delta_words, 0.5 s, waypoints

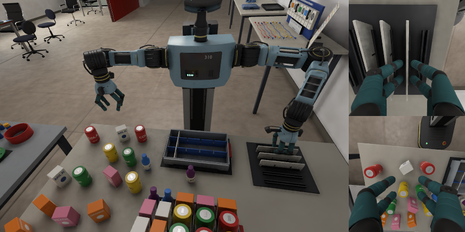R -312 472 635, 0 100 0, 100 0 -9, 45, tips 19 -30 131, 19 31 131, -19 31 131, -19 -31 131. L 433 658 500, 0 100 0, 18 0 98, 15, tips 18 16 131, 19 -15 131, -19 -15 131, -19 15 131. Base. Camera 703, -4 66 75, 100 6 0

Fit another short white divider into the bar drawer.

R right 0 open 1t500500500i500500500m500500500r500500500 L right 0 close 15t500491500i500510500m500510500r500492501 B500500500
